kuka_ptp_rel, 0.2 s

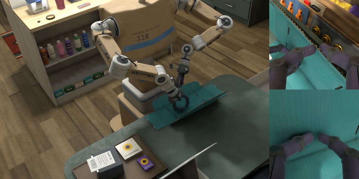R joints 85 17 -109 85 -41 -2 72, 436 -44 19, 12 43 -89, 6 89 44, 6, tips 0 -9 143, 0 14 147. L joints 66 30 -102 123 -28 -43 85, 314 11 41, 31 -60 -74, -34 66 -67, 4, tips 0 16 143, 0 -5 140. Torso joints 413. Base. Camera 1370 -875 1196, -67 38 -64, 56 83 -9

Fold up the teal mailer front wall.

R: PTP_REL {A1 0.02, A2 0.03, A3 0.01, A4 0.09, A5 -0.01, A6 -0.05, A7 0.03}
R: GRIP(36.1)
R: SET_thumb({thumb_x 0.0, thumb_y -1.5, thumb_z 0.1})
L: PTP_REL {A1 3.72, A2 -0.27, A3 2.77, A4 -0.33, A5 -5.74, A6 3.47, A7 5.33}
L: GRIP(0.0)
L: SET_thumb({thumb_x 0.0, thumb_y 4.4, thumb_z 1.9})
L: SET_index({index_x 0.0, index_y -7.9, index_z 4.7})
